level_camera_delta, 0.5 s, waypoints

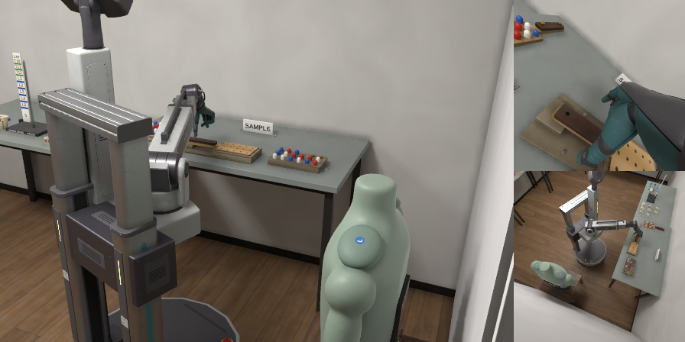R -232 796 2285, 0 100 0, 39 0 92, 65, tips 15 -10 122, 16 103 119, 6 37 90, -8 31 78, -19 32 70. Base. Camera 1673, 1 40 92, 100 -2 0

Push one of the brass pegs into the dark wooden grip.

R550498474500510500481t500514500i499487503m500499497r500500500l501500499 B500500500
